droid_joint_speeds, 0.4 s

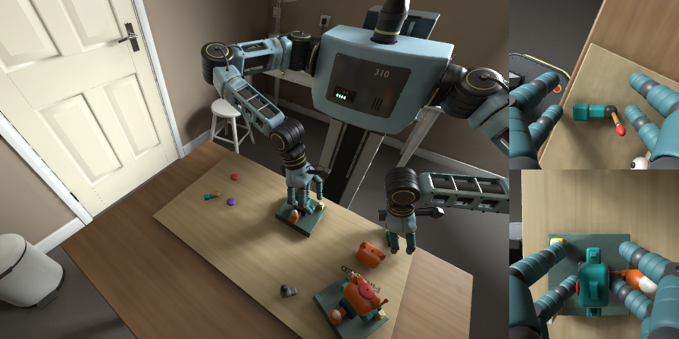R joints 93 35 -108 116 -90 49 -101, 387 11 103, 0 44 -90, 100 -1 -1, 46, tips 19 -31 131, 19 31 131, -19 20 129, -19 -21 129. L joints 64 62 -92 131 -114 101 94, 298 265 39, -14 33 -93, 92 39 0, 64, tips 19 40 131, 19 -40 131, -19 -40 131, -19 40 131. Torso joints 673. Base. Camera 814 119 650, -58 -41 -71, -58 81 1

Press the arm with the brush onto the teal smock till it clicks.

[0.00, 0.00, 0.00, 0.00, 0.00, 0.00, 0.01, 0.58, 0.000, 0.000, 0.000, 0.000, 0.000, 0.000, 0.000, 0.000, 0.000, 0.000, 0.000, 0.000, 0.00, 0.00, 0.00, 0.01, 0.00, 0.00, 0.00, 0.42, 0.000, 0.000, 0.000, 0.000, 0.000, 0.000, 0.000, 0.033, 0.000, 0.000, -0.032, 0.000, 0.001, 0.000, 0.000, 0.000]
